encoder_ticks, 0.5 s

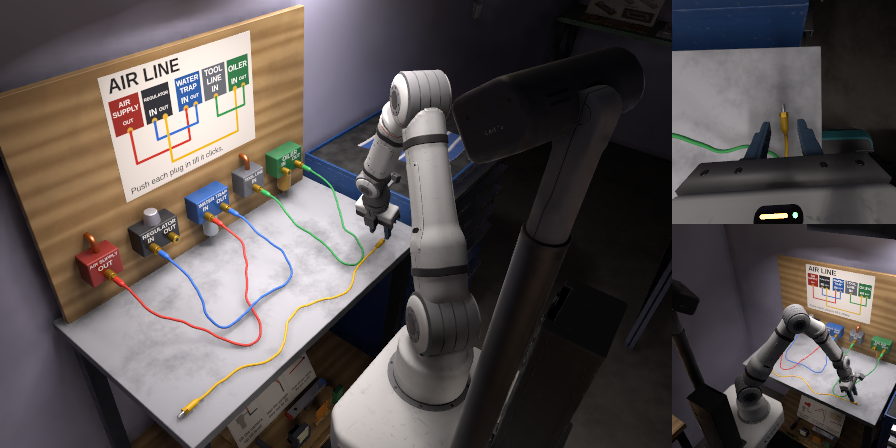R joints 41 33 119 -46 20 89, 412 -375 57, 2 -34 -94, -100 -5 0, 38. Torso joints 590. Base. Camera -149 662 975, 45 -65 -61, -80 -60 5
2510,2425,3397,1523,2277,3064,38,590,0,0,2048

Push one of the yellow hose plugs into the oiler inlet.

2512,2476,3391,1421,2248,3170,38,590,0,0,2048
